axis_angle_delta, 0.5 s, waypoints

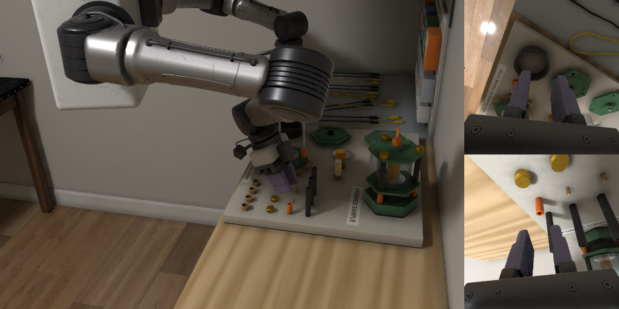R 386 -132 105, 38 -21 -90, 49 87 0, 26. L 425 320 164, 0 0 -100, 100 10 0, 30. Base. Camera 339 -1117 728, -6 87 -48, 100 4 -6

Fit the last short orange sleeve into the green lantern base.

right position: 0.0 -0.1 -2.6; rotation: -0.06 -0.81 -0.58 0.1
left position: 0.0 0.0 0.0
base: 0.0 0.0 0.0
